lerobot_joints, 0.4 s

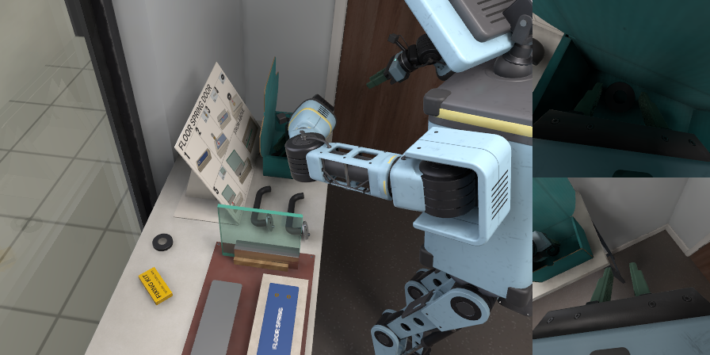R joints 39 53 -23 128 -134 75 27, 488 -270 176, 66 23 -71, 33 -94 0, 30. L joints 84 6 -93 67 -139 89 110, 584 84 26, 40 39 -83, 69 -73 -1, 65. Torso joints 492. Base. Camera -137 918 972, 49 -53 -69, -73 -68 0
{"right_j1.pos": 38.7, "right_j2.pos": 53.0, "right_j3.pos": -23.0, "right_j4.pos": 127.9, "right_j5.pos": -134.5, "right_j6.pos": 75.0, "right_j7.pos": 26.9, "right_grip.pos": 27, "left_j1.pos": 83.8, "left_j2.pos": 6.2, "left_j3.pos": -92.7, "left_j4.pos": 67.2, "left_j5.pos": -138.9, "left_j6.pos": 89.5, "left_j7.pos": 110.0, "left_grip.pos": 59, "t1.pos": 492.2, "forward.pos": 0.0, "left.pos": 0.0, "turn_left.pos": 0.0}

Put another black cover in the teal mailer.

{"right_j1.pos": 38.6, "right_j2.pos": 53.0, "right_j3.pos": -23.0, "right_j4.pos": 127.9, "right_j5.pos": -134.5, "right_j6.pos": 75.0, "right_j7.pos": 26.9, "right_grip.pos": 27, "left_j1.pos": 85.6, "left_j2.pos": 7.7, "left_j3.pos": -91.4, "left_j4.pos": 71.7, "left_j5.pos": -137.4, "left_j6.pos": 92.9, "left_j7.pos": 110.5, "left_grip.pos": 59, "t1.pos": 492.3, "forward.pos": 0.0, "left.pos": -0.1, "turn_left.pos": 0.0}
